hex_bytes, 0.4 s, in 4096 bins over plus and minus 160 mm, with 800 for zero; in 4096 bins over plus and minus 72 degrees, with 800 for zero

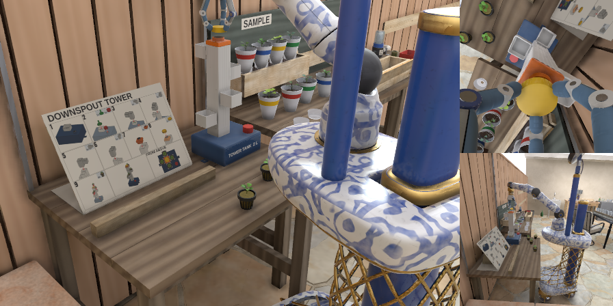R -32 257 1439, -1 100 0, -73 0 68, 42, tips 0 -28 145, 25 15 145, -26 15 146. Base. Camera 710, 0 45 90, 100 0 0

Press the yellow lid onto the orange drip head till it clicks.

80281A8417F87F6800CDE800800800800800800800800800800800800
